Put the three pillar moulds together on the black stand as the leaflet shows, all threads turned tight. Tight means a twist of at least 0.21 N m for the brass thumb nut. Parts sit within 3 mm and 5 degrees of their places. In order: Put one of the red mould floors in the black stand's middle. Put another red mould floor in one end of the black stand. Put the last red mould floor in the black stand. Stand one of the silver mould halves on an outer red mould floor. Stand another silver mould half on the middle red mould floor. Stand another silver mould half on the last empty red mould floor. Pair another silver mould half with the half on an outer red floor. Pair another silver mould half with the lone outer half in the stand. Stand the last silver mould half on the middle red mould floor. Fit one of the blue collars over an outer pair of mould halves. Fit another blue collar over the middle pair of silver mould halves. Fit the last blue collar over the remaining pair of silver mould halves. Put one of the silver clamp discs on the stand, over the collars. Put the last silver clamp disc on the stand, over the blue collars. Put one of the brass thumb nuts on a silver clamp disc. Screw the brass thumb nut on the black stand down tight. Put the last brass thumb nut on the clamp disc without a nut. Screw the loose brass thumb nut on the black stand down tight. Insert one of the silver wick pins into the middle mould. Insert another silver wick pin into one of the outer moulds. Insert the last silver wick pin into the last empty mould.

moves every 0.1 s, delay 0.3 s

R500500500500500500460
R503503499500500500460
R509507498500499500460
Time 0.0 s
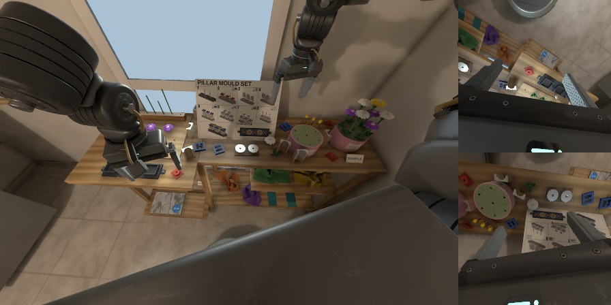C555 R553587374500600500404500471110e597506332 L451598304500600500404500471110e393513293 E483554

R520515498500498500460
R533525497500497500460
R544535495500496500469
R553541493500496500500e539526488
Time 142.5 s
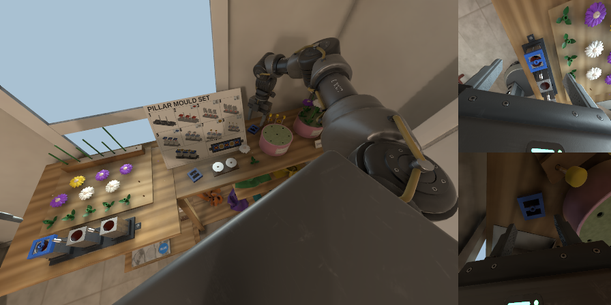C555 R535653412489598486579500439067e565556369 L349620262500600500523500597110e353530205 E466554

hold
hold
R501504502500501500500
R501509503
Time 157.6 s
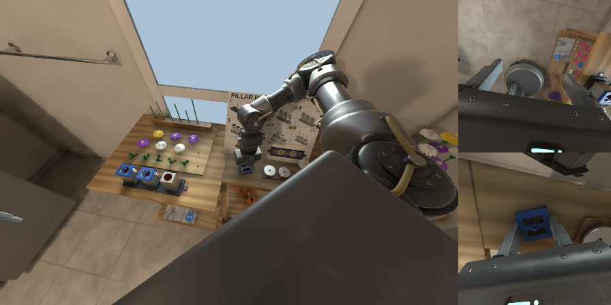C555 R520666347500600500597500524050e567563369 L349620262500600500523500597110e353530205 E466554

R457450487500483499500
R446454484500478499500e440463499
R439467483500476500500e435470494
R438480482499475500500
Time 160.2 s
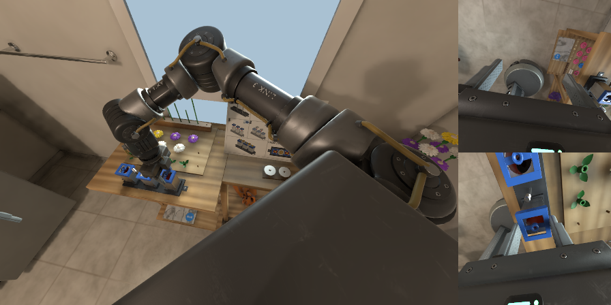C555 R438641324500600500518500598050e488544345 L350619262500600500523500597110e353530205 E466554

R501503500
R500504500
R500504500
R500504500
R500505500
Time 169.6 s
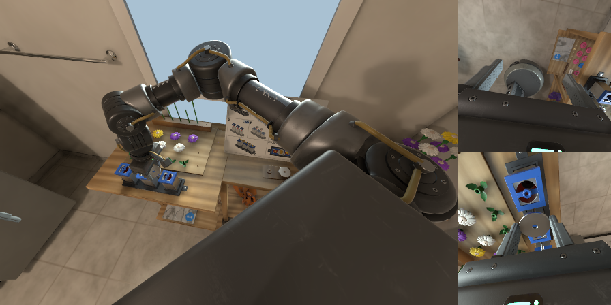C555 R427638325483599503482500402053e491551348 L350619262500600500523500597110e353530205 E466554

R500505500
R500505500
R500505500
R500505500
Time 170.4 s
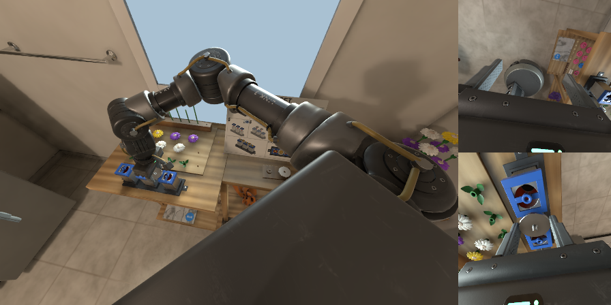C555 R427642325483599503482500402053e490555348 L349619262500600500523500597110e353530205 E466554

R500500500
hold
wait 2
R500500500500500500510
hold
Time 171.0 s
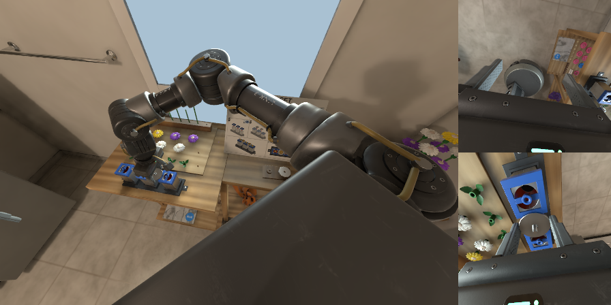C555 R427643325483599503482500402053e490555348 L349619262500600500523500597110e353530205 E466554

R500501500
hold
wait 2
R501490500
R502482500500499500506
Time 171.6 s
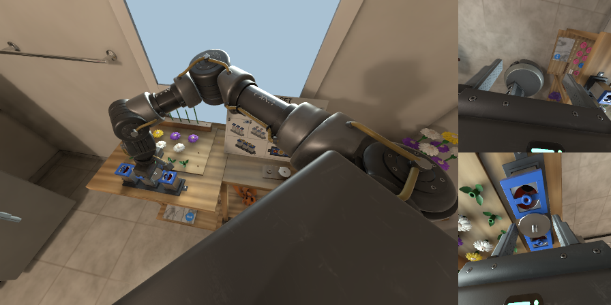C555 R427643325483599503482500402063e490555348 L350619262500600500523500597110e353530205 E466554

R509482501500496500500
R520486502500492500500
R537492504500484500500
R554498506500476500500
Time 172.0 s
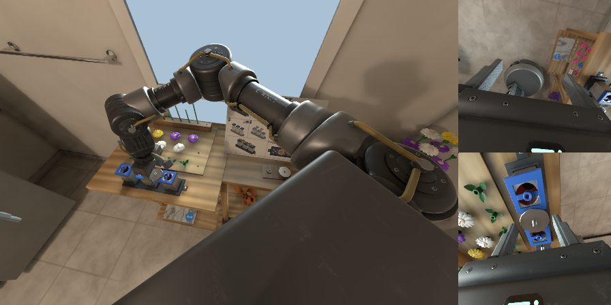C555 R428637326483599502485500401069e492551349 L350619262500600500523500597110e353530205 E466554

R566500507500470500500e557494532
R571500507500468500500e562494529
R572500506499468500500e563495523
R573501506499467499500
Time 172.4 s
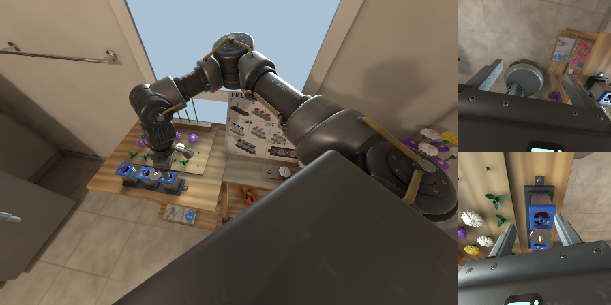C555 R450635328483598497518500402069e510549360 L350619262500600500523500597110e353530205 E466554

R573501507500466499500
R572501507500467499500
R574500507500467500500
R574500507500467500500
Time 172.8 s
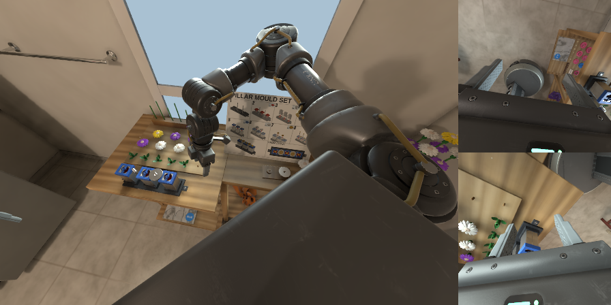C555 R480636331486598490562500422069e538548369 L350619262500600500523500597110e353530205 E466554

R573501507500468499500e569497492
R573501507500468499500
R572500508500467499500
R573503508500467499500
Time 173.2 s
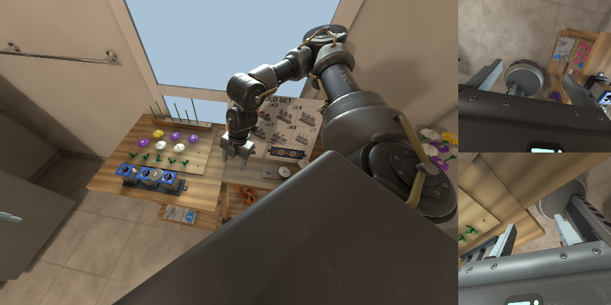C555 R512636334492598484592501460069e569548368 L349619262500600500523500597110e353530205 E466554

R572511508500468499500
R570521508500469499500
R560532507500473499500
R547538506500479499500
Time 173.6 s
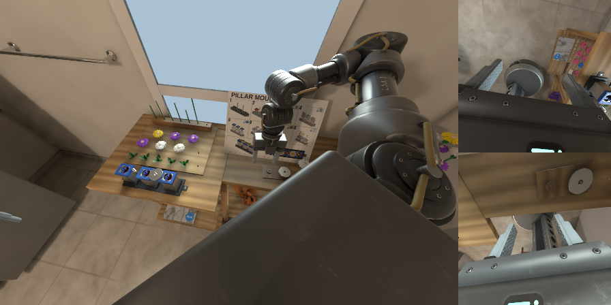C555 R543638338500599483600501508069e599551358 L349619262500600500523500597110e353530205 E466554

R528532504500488499500
R512520503501495499500
R504510501
hold
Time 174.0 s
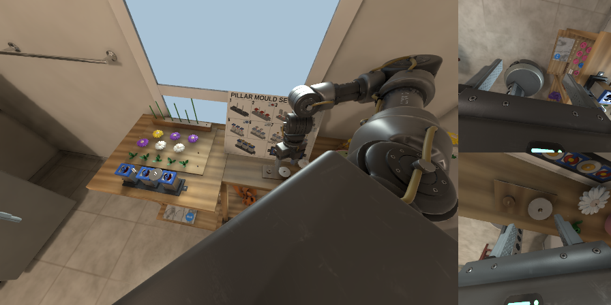C555 R563652340506598483592501538069e613558348 L349619262500600500523500597110e352530205 E466554

R500500500500500500500
hold
hold
R500503500
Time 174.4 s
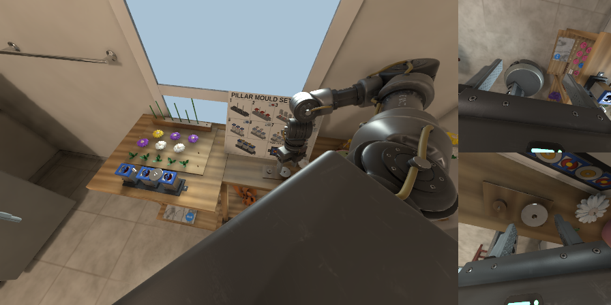C555 R564654341507598484592500540069e613559348 L350619262500600500523500597110e353530205 E466554

R501508499
R501514499
R500518500e494504505
R500514500e495503504
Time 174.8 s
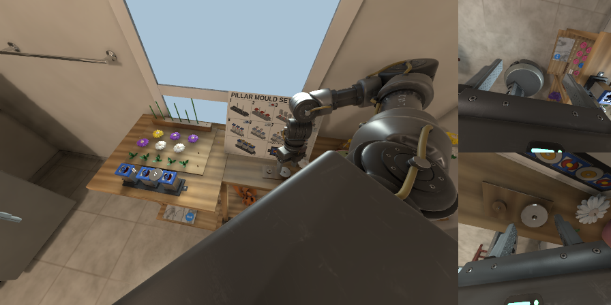C555 R565656340507598484592500540069e613559348 L350619262500600500523500597110e353530205 E466554

R500508500e498501502
R500504499
R500502500
R500501500
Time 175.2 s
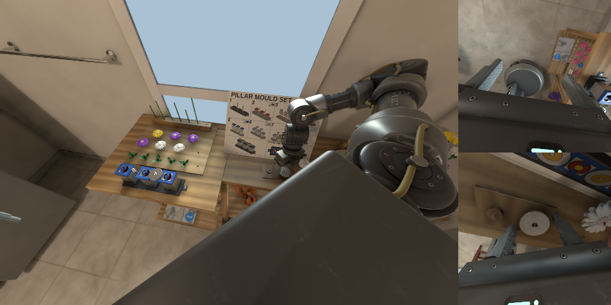C555 R564661340507598484592500540069e611560350 L349619262500600500523500597110e353530205 E466554

hold
R500500500500500500470
hold
hold
hold
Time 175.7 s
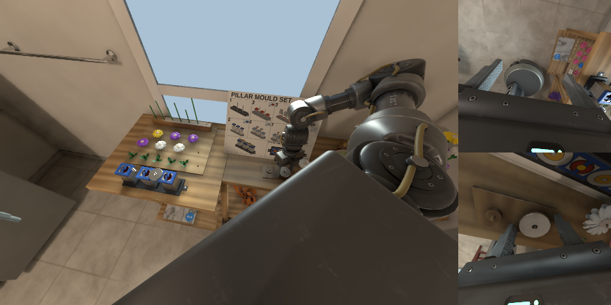C555 R564662340507598484592500540069e610560350 L349619262500600500523500597110e353530205 E466554

R500500500
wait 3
R500491500
R499480500
R492464499500503500500
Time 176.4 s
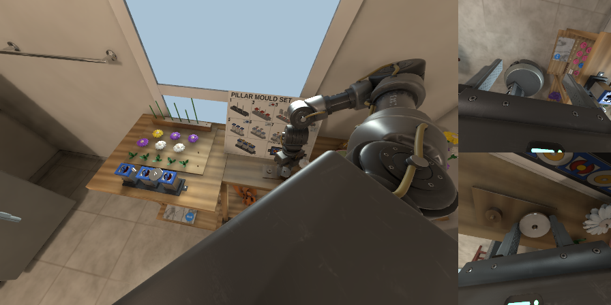C555 R565662340507598484592500540052e610560350 L349619262500600500523500597110e353530205 E466554

R482452498500507500500
R466449497500513500500
R450453496499519500500e464472524
R438466496499523499500e448469533
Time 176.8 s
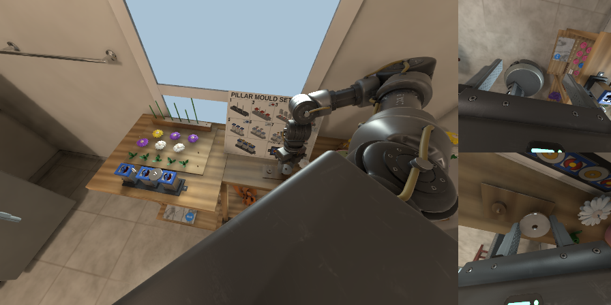C555 R562651340506599484593500537052e612556349 L349619262500600500523500597110e353530205 E466554

R431481496499525500500e439475532
R429492495499527500500
R430497495500527500500
R430499495500527501500
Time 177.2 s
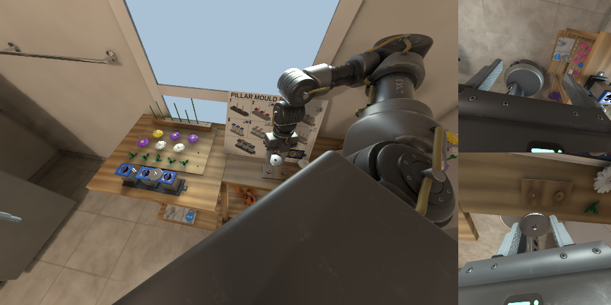C555 R540634339502599483600500508052e591545361 L349619262500600500523500597110e353530205 E466554

R429500495500527501500e434497512
R428500495500527501500e434497507
R428500495500527501500e436500502
R429500495500527501500e439502498
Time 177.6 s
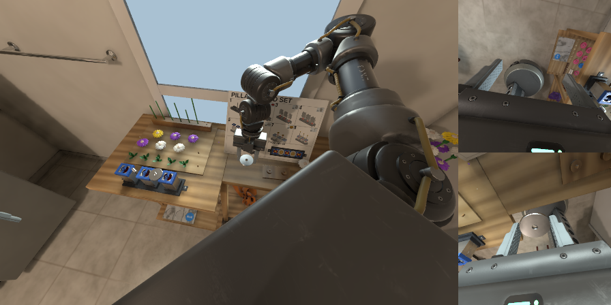C555 R510633336495599484595500468052e562543369 L349619262499600500523500597110e353530205 E466554

R429499495500527501500e438502493
R429499496500528501500e438503488
R429499496500527501500e441504485
R429500496500527501500e441505480
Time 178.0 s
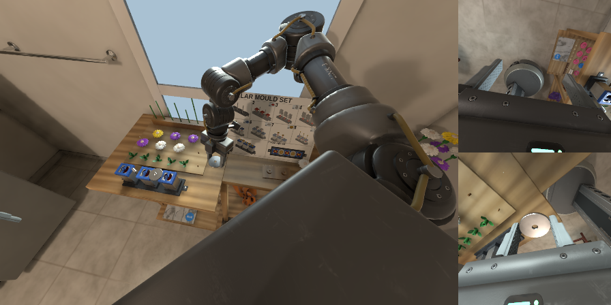C555 R479633334489599487575499434052e535543368 L350619262500600500523500597110e353530205 E466554

R429500496501527501500
R430500497501528500500
R430499497500527501500
R430499496500527501500
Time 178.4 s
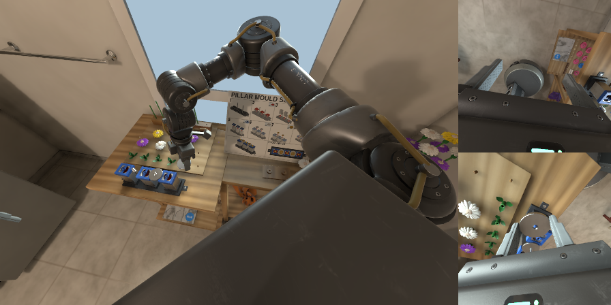C555 R453632332485598491547499412052e516544362 L349619262500600500523500597110e353530205 E466554

R434500497501526501500
R446502497501521501500
R458504498501516501500
R476507500501510501500
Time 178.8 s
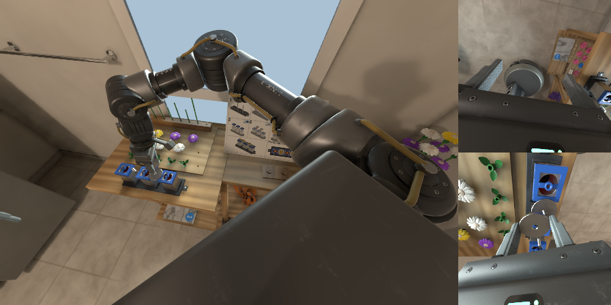C555 R419632330483599498503499400052e485548342 L350619262500600500523500597110e353530205 E466554

R490510501501505501500
hold
R500502501500500500500
hold
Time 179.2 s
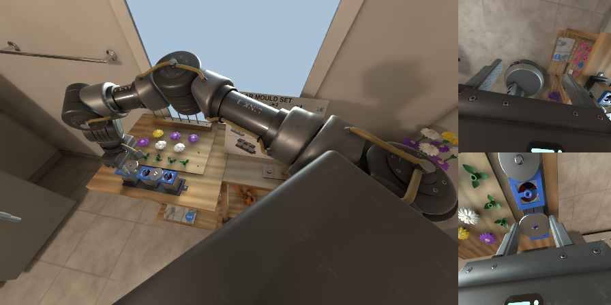C555 R404635330483598503483500401052e475552331 L350619262500600500523500597110e353530205 E466554

hold
hold
hold
R501501501
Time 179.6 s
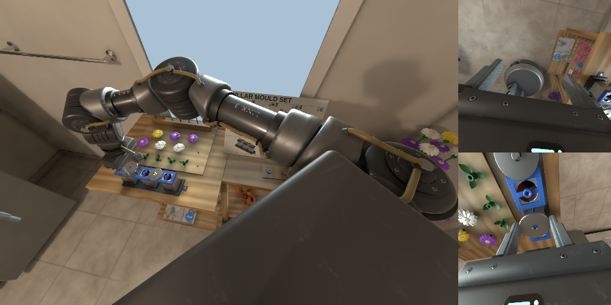C555 R404636329483598503482500402052e475553330 L349619262500600500523500597110e353530205 E466554

R500502500
R500503500
R500504500
R500505500e499501500
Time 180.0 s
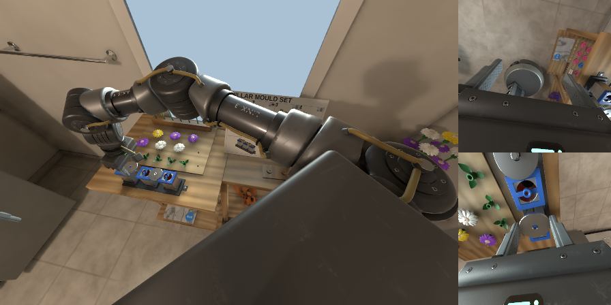C555 R404636330483598503482500402052e475553330 L349619262500600500523500597110e353530205 E466554

R501506500e500500499
R501506500
R500507500
R500506500
